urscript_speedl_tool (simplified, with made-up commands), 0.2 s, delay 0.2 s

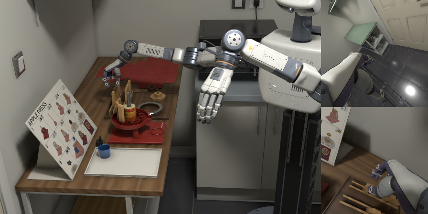R -284 916 2037, -3 97 -26, -100 0 10, 22, tips 15 28 125, 24 65 125, 7 66 125, -10 40 66, -21 39 59. L 131 642 1207, 0 100 0, 59 0 81, 96, tips 15 12 123, 21 -106 124, 4 -106 125, -13 -107 122, -28 -104 102. Base. Camera 1059, -2 46 89, 100 4 0

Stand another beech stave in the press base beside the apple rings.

right: speedl(in_tool([-0.019, 0.003, 0.066, 0.01, 0.01, -0.05]), a=5)
right: rq_move(196)
right: set_thumb([0.000, 0.000, 0.000])
right: set_index([0.000, 0.000, 0.000])
right: set_middle([0.000, 0.000, 0.000])
right: set_ring([0.000, 0.000, 0.000])
right: set_little([0.000, 0.000, 0.000])
left: speedl(in_tool([0.000, 0.000, 0.000, 0.00, 0.00, 0.00]), a=5)
left: rq_move(0)
left: set_thumb([0.000, 0.000, 0.000])
left: set_index([0.000, 0.000, 0.000])
left: set_middle([0.000, 0.000, 0.000])
left: set_ring([0.000, 0.000, 0.000])
left: set_little([0.000, 0.000, 0.000])
set_base([0.000, 0.000, 0.00])
